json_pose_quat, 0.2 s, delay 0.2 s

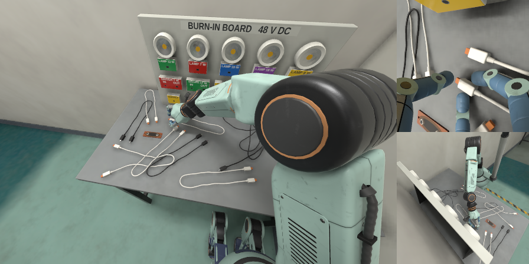R 504 431 824, 31 60 -73, -33 -66 -68, 26, tips 0 -22 146, 18 10 146, -18 10 147. Base. Head 10 54. Camera 74 223 1323, 58 10 -80, 17 -99 0
{"arm": {"position": [0.504, 0.431, 0.824], "rotation": [0.354, -0.906, 0.216, -0.089], "gripper": 0.026, "thumb": [0.000, -0.022, 0.146], "index": [0.018, 0.010, 0.146], "middle": [-0.018, 0.010, 0.147]}, "base": [0.000, 0.000, 0.000], "head": [0.172, 0.935]}

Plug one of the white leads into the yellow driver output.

{"arm": {"position": [0.504, 0.431, 0.817], "gripper": 0.011, "thumb": [0.000, -0.014, 0.144], "index": [0.010, 0.006, 0.142], "middle": [-0.008, 0.005, 0.143]}}
